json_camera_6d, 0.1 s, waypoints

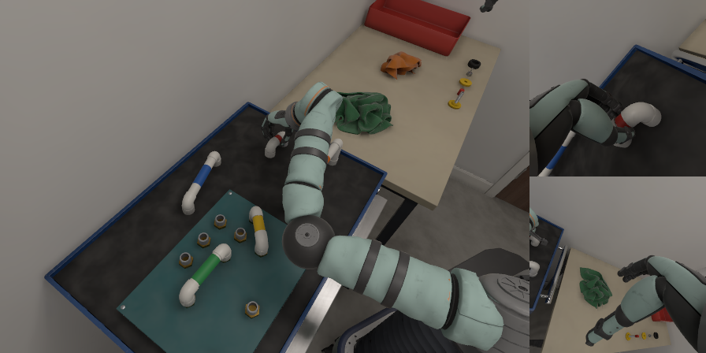R 416 -266 553, -7 61 79, -44 -73 53, 81, tips 13 -10 103, 18 89 104, 3 90 105. L 32 -98 853, -8 61 79, 80 51 -31, 18, tips 12 -23 105, 18 -52 106, 3 -55 106. Base. Camera 645, 7 -61 -79
{"right": {"position": [0.416, -0.266, 0.553], "rotation": [-0.897, 0.310, -0.316, -0.438, -0.727, 0.529], "gripper": 0.081, "thumb": [0.013, -0.010, 0.103], "index": [0.018, 0.089, 0.104], "middle": [0.003, 0.090, 0.105]}, "left": {"position": [0.032, -0.098, 0.853], "rotation": [0.591, -0.609, 0.529, 0.803, 0.506, -0.314], "gripper": 0.018, "thumb": [0.012, -0.023, 0.105], "index": [0.018, -0.052, 0.106], "middle": [0.003, -0.055, 0.106]}, "base": [0.000, 0.000, 0.000]}

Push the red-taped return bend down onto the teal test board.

{"right": {"position": [0.416, -0.265, 0.553], "rotation": [-0.897, 0.305, -0.321, -0.437, -0.728, 0.528], "gripper": 0.081, "thumb": [0.013, -0.010, 0.103], "index": [0.018, 0.089, 0.104], "middle": [0.003, 0.090, 0.105]}, "left": {"position": [0.025, -0.104, 0.832], "rotation": [0.591, -0.609, 0.529, 0.803, 0.506, -0.314], "gripper": 0.003, "thumb": [0.013, -0.030, 0.103], "index": [0.017, -0.047, 0.104], "middle": [0.003, -0.051, 0.105]}, "base": [0.000, 0.000, 0.000]}
